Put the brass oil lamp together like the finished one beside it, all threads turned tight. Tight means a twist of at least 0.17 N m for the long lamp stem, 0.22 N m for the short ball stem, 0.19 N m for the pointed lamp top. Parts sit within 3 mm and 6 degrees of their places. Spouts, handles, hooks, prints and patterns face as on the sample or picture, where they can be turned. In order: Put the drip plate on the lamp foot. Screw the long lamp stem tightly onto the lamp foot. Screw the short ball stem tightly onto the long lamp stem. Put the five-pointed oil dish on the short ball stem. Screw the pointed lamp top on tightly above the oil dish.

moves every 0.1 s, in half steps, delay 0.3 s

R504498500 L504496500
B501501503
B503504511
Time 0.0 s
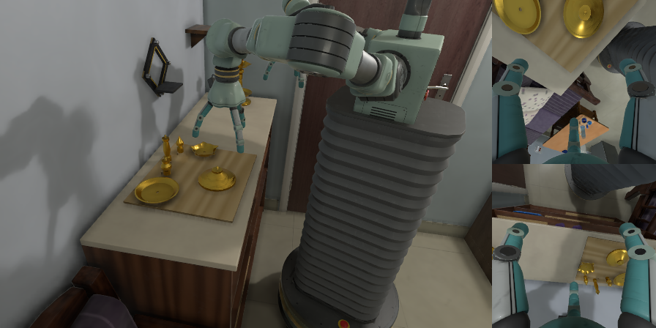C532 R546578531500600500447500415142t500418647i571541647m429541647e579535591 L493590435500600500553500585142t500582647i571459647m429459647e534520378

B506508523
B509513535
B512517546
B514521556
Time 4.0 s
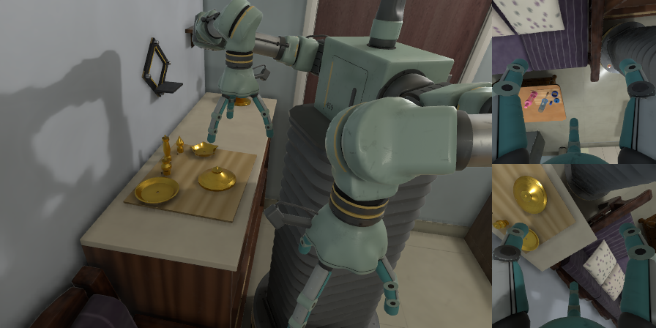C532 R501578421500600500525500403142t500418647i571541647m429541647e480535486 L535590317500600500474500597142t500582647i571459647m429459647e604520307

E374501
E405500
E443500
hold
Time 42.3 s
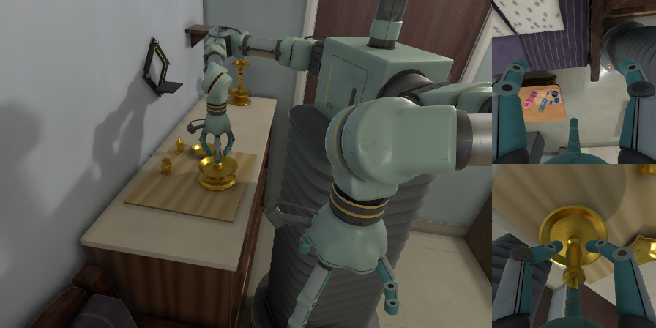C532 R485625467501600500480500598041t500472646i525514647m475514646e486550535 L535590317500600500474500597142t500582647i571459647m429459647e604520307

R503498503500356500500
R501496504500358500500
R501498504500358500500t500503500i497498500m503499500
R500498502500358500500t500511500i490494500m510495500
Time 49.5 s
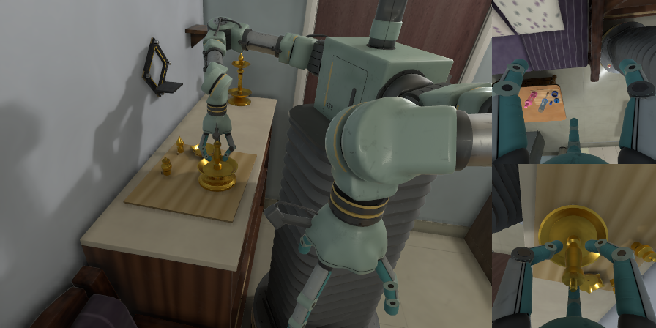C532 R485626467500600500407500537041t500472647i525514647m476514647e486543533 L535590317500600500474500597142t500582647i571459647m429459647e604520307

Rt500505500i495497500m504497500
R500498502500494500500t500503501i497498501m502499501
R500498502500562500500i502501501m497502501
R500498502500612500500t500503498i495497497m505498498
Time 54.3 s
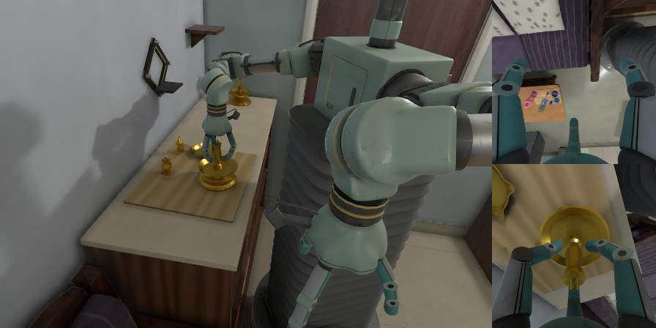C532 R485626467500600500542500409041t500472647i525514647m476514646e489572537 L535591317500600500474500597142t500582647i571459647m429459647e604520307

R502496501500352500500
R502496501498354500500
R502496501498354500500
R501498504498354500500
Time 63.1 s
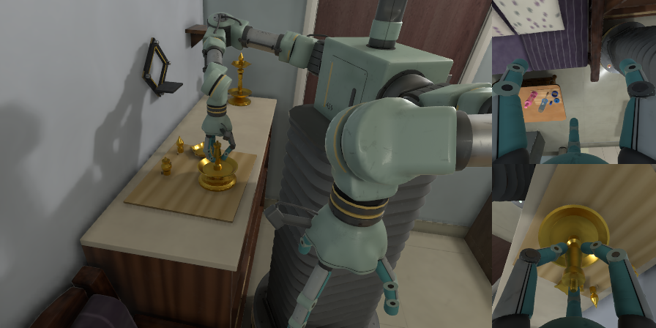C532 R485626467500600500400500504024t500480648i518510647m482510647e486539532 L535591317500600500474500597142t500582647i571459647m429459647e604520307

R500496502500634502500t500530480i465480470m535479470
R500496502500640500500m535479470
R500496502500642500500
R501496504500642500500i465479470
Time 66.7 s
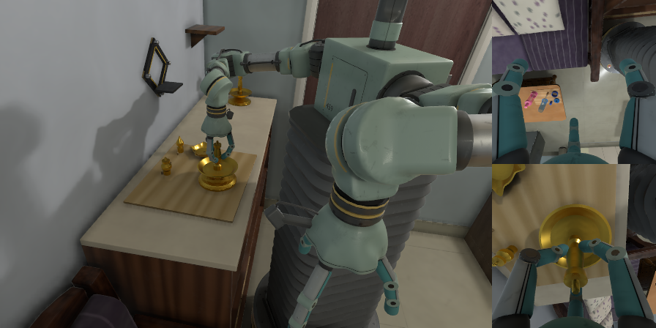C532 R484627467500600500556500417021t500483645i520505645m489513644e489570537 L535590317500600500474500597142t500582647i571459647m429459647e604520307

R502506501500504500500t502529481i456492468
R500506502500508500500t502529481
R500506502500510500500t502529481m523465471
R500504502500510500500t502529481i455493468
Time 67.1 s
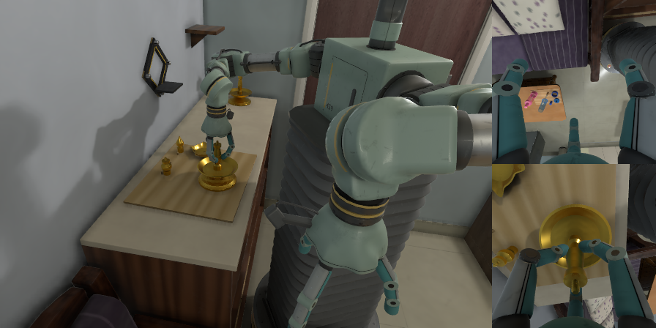C532 R484627467500600500556500417020t500482645i520505645m489512644e489570537 L535590317500600500474500597142t500582647i571459647m429459647e604520307

R500504502500508500500t502529481
Rt502529481m523464471
Rt502529481
Rt502529481i455494468m522464471
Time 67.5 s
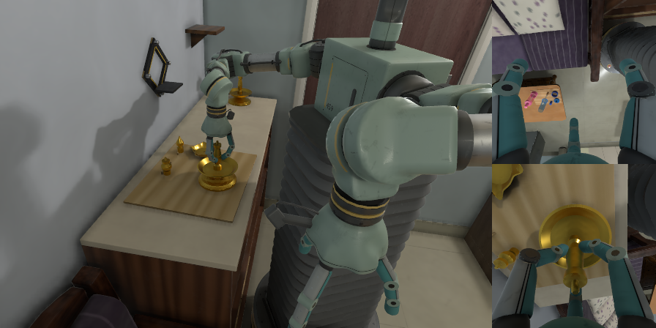C532 R484627467500600500553500415020t500482645i519506645m488512644e489571537 L535590317500600500474500597142t500582647i571459647m429459647e604520307

Rt502529481i455494467
Rt502529481m522464470
R500506502500506500500t502529481
R500504502500510500500t502529481
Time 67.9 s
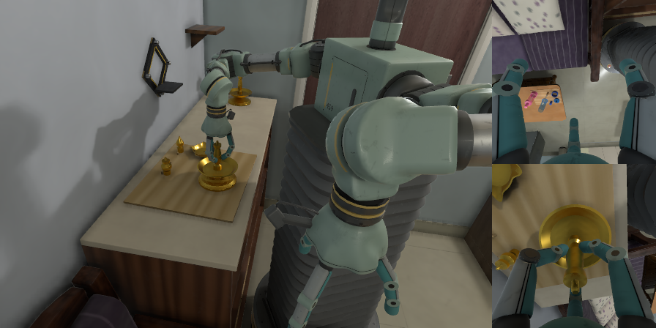C532 R484627467500600500551500414020t500482645i519506645m488511644e489571537 L535590317500600500474500597142t500582647i571459647m429459647e604520307

R500504500500516500500t502529481i456492468m524465470
R498504500500518500500t502529481
R498504500500518500500t502529481
Rt502529481
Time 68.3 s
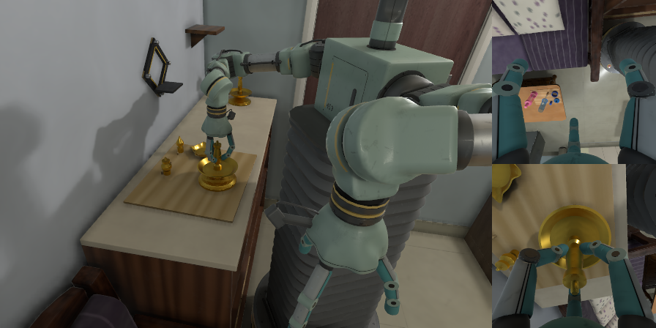C532 R485627467500600500550500413020t500482645i517508645m486510644e489571537 L535590317500600500474500597142t500582647i571459647m429459647e604520307

Rt502529481i456493468
Rt503529481m524465470
Rt503529481
Rt503529481
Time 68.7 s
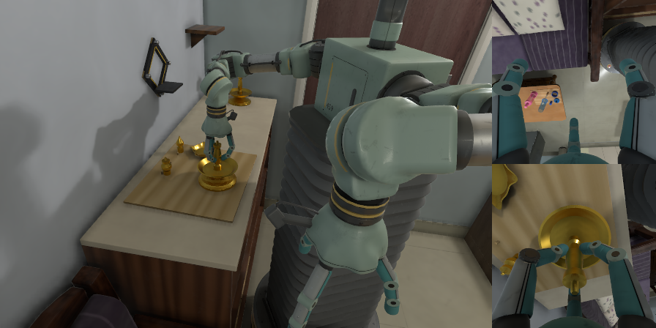C532 R485627467500600500543500410020t500482645i517508645m485509644e489572537 L535590317500600500474500597142t500582647i571459647m429459647e604520307

Rt503529481
R500504502498510500500t503529481
R502504501498518500500t503529481
R503504503500524500500t503529481
R502504501500526500500t503529481
R502504501500520500500t503529481
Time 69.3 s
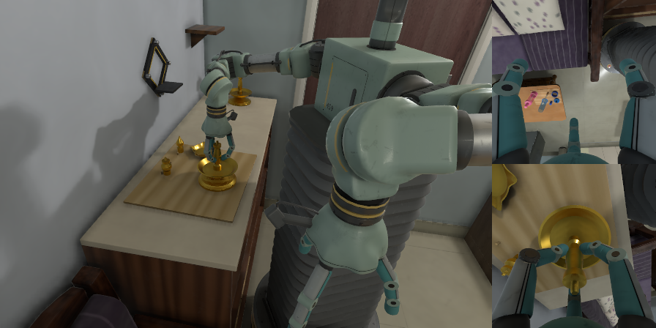C532 R485627467500600500542500409020t500482645i517508645m485509644e489572537 L535590317500600500474500597142t500582647i571459647m429459647e604520307

Rt503529481
Rt503530481
Rt503530481
Rt503530481
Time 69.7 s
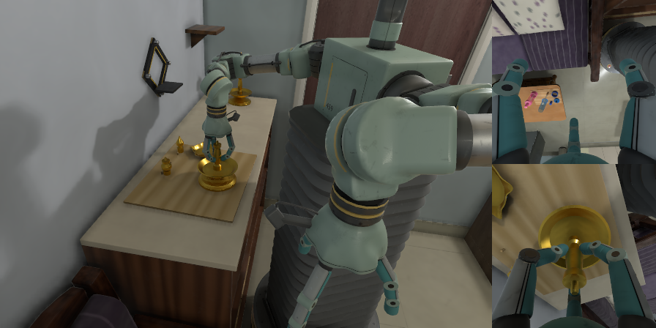C532 R485627467500600500531500405020t500482645i517508645m485509645e489573537 L535590317500600500474500597142t500582647i571459647m429459647e604520307

Rt503530481i456494468
R500504502500508500500t503530481
R500504502500514500500t503530481
R500504502500522500500t503530481
R500504502500526500500t503529481
R500504502500524500500t503529481
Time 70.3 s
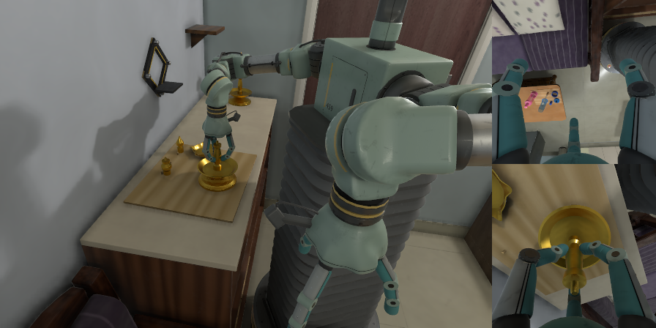C532 R485627467500600500529500404020t500482645i517508645m485509645e489573537 L535590317500600500474500597142t500582647i571459647m429459647e604520307

Rt503530481m524464470
Rt503530481
Rt503530481
Rt503530481
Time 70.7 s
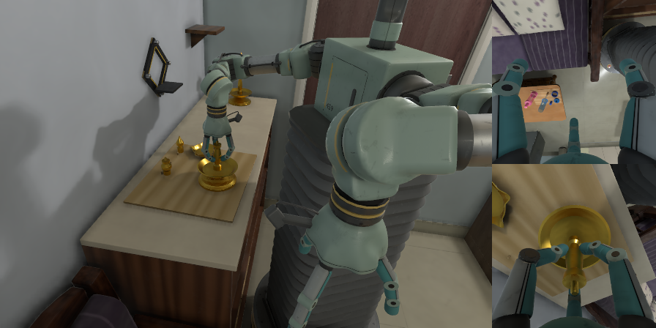C532 R485627467500600500519500402020t500482645i517508644m485510645e490574537 L535590317500600500474500597142t500582647i571459647m429459647e604520307

Rt503530481
R500504502500506500500t503530481i455495468
R500504502500512500500t503530481
R500504502500520500500t503530481
R500504502500526500500t503530481
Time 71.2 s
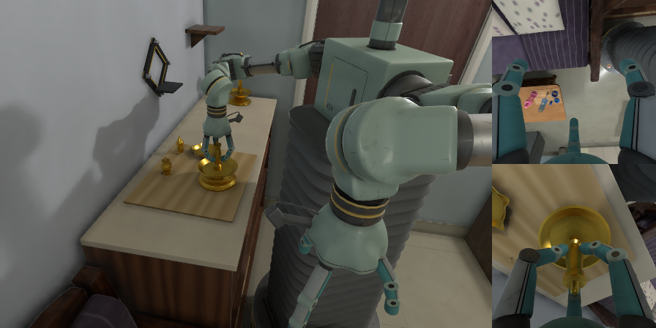C532 R485627467500600500517500401020t500482645i517508644m485510645e490574537 L535590317500600500474500597142t500582647i571459647m429459647e604520307

R500504502500528500500t503530481
Rt503530481
Rt503530481
Rt503530481
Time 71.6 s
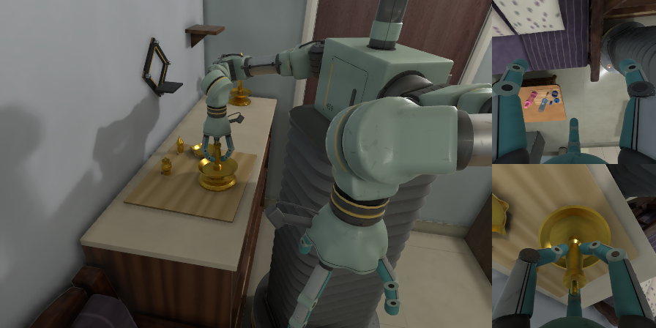C532 R485627467500600500508500400020t500482645i517508644m485510645e490575537 L535590317500600500474500597142t500582647i571459647m429459647e604520307

R500504502500506500500t503530481i455496468
Rt503530481
Rt503530481
R500502502500502500500t502516492i472494484m518479486
R502500501500498500500t500499500i499500500m501500500
R503496503500494500500t500499500i501501500m499500500
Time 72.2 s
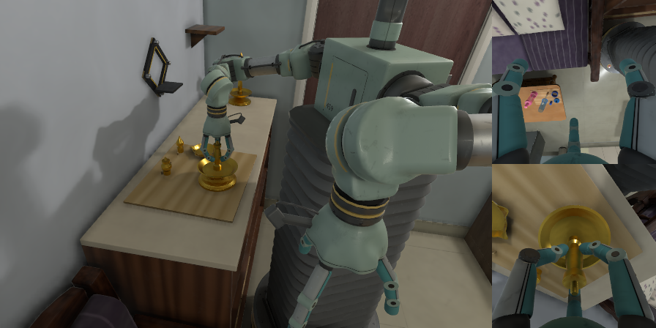C532 R485627467500600500503500400020t500482645i517508644m485510645e490576537 L535590317500600500474500597142t500582647i571459647m429459647e604520307

R503492503500490500500t500498500i501502500m497500500
R503484503500486500500t500500499i499501500m499499500
R503476503500484500500t500499500i500501500m499499500
R502458501500480500500t500492500i506505500m491503500
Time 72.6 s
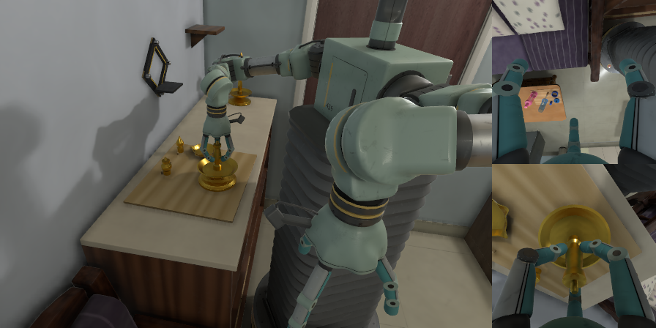C532 R485627467500600500505500400025t500480646i520507645m484512645e490575537 L535591317500600500474500597142t500582647i571459647m429459647e604520307

R502438501500472500500t500488501i509507501m489505501
R499422502500462500500t500492501i507506501m492504501
R495414503500454500500t500493501i506505501m493503501
R475414506500456500500
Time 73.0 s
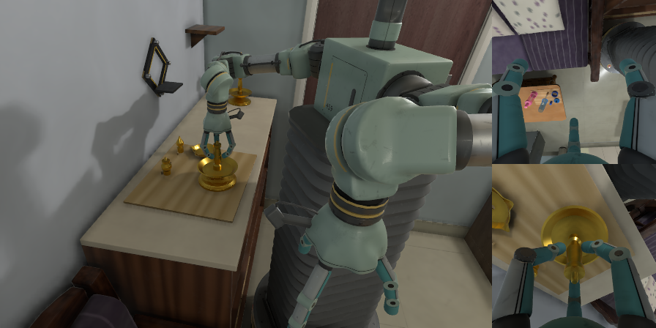C532 R485623467500600500514500401034t500475645i522511645m479513645e489573537 L535590317500600500474500597142t500582647i571459647m429459647e604520307

R445420512500464500500
R412436518500474500500
R386460523500480500500
R373492526500484500500
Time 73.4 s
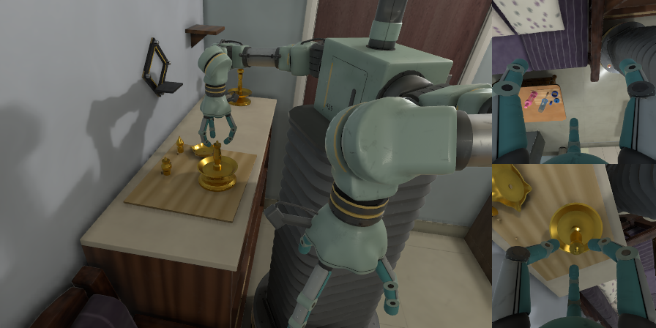C532 R483610467500600500537500407052t500466646i529517646m471517647e487563537 L535590317500600500474500597142t500582647i571459647m429459647e604520307

R371526527500486500500
R376556525500488502500
R386576523500488502500
R402584521499490502500
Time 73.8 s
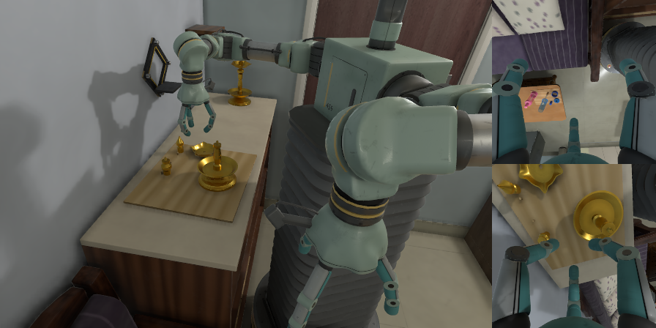C532 R465604471501600500548500412053t500465646i530517646m470517647e487554537 L535590317500600500474500597142t500582647i571459647m429459647e604520307

R422584518500492502500
R448576513500494502500
R471566507500496502500
R491546504
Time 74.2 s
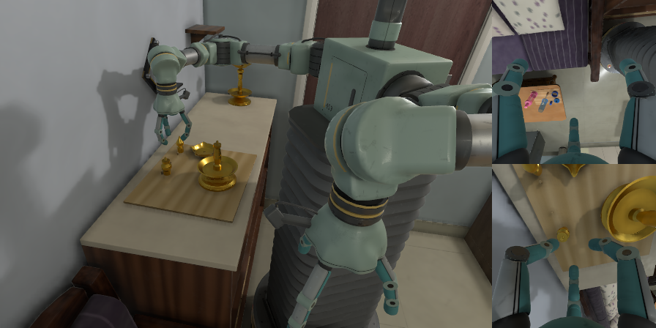C532 R446615474501600500554499416053t500465646i530517646m470517647e485558533 L535590317500600500474500597142t500582647i571459647m429459647e604520307

R500526502
hold
R502500501
hold
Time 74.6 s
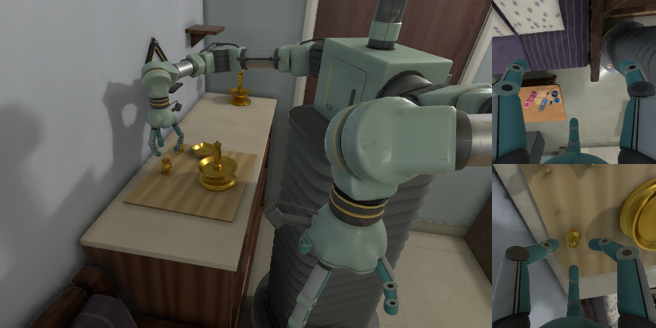C532 R440626475501600500556500417053t500465646i530517646m470517647e485564530 L535590317500600500474500597142t500582647i571459647m429459647e604521307

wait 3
R500508500
R498522499
R496544499
R498558499t500504500i497499500m503499500
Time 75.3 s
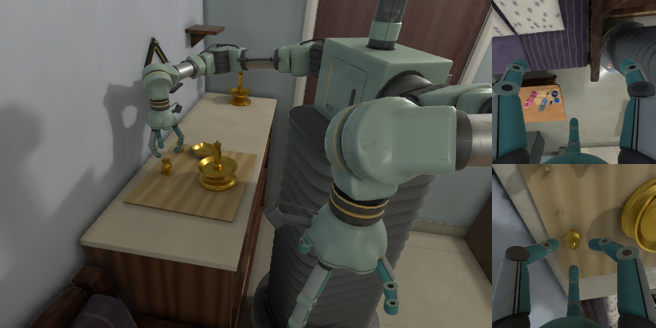C532 R440627475500600500556500417053t500465646i530517646m470517647e485565530 L535590317500600500474500597142t500582647i571459647m429459647e604520307

R500560500t500504499i495497499m505497499
R502554501t500503500i498499500m503499500
R503542503t500504499i495497498m506497498
R503532503t500510497i488493496m512493496
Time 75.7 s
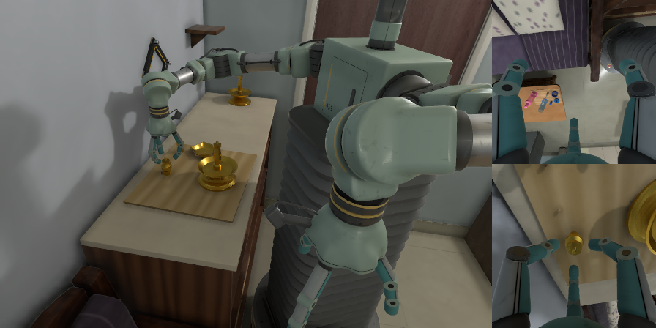C532 R439634475501600500556500417050t500467646i529516646m471516647e485568529 L535590317500600500474500597142t500582647i571459647m429459647e604520307

R500518502t500499501i501501501m499501501
hold
Rt500494502i507504503m492504503
R502500501t500503501i498499501m502498501
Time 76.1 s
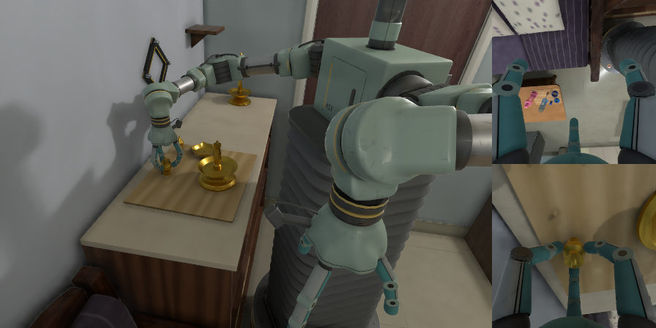C532 R440641475501600500556500417033t500475645i521512644m480512644e485573528 L535590317500600500474500597142t500582647i571459647m429459647e604520307

Rt500509500i491495500
Rt500506500i495497500m506497500
Rt500501499i495497499m506497499
Rt500505498i495497498m505497498
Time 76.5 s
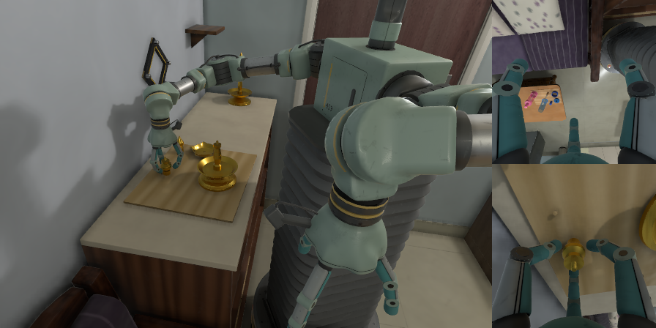C532 R439642475500600500556500417042t500471647i525515647m475514647e485573527 L535591317500600500474500597142t500582647i571459647m429459647e604520307

Rt500512495i487492494m511494494
Rt500515494i484490492m514492492
Rt500514495m514492493
hold
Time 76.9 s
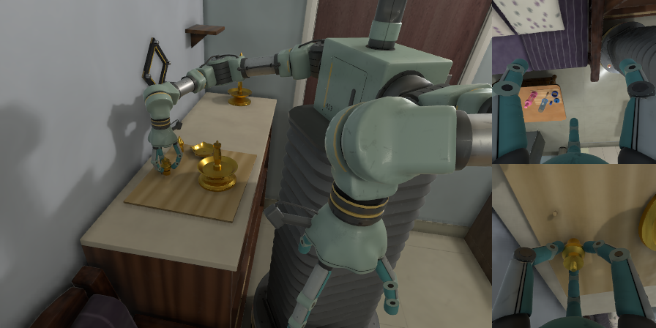C532 R440642475500600500556500417034t500474647i522513647m479512647e485573528 L535590317500600500474500597142t500582647i571459647m429459647e604520307

hold
hold
hold
R501496504
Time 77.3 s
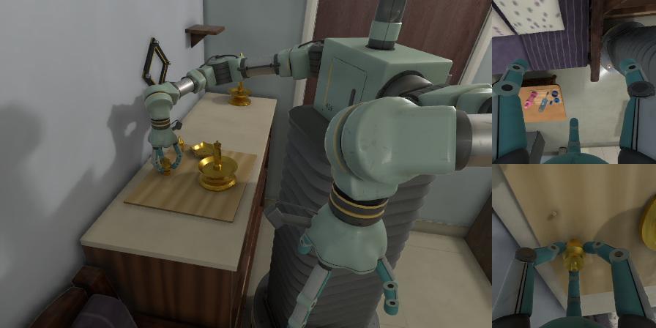C532 R440642475500600500556500417032t500476647i521513647m480512646e485573528 L535590317500600500474500597142t500582647i571459647m429459647e604520307

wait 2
R500480502
R504462501
R516434498500492500500
R530414496500482500500i485489492m513493494
R550398493500468500500t500514494i483487491m515492493
R564392492500458500500t500516493i481486489m517491491
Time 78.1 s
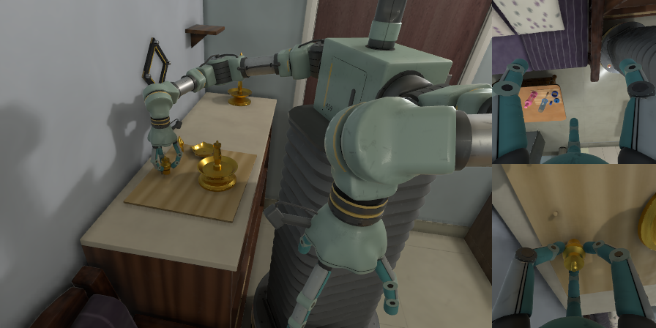C532 R439641475500600500555500417032t500476647i521513647m480511646e485572528 L535591317500600500474500597142t500582647i571459647m429459647e604521307

R574392491500454500500t500518492i479486488m519489490
R576394489500452500500
R576396489500452500500
R576398489500450498500
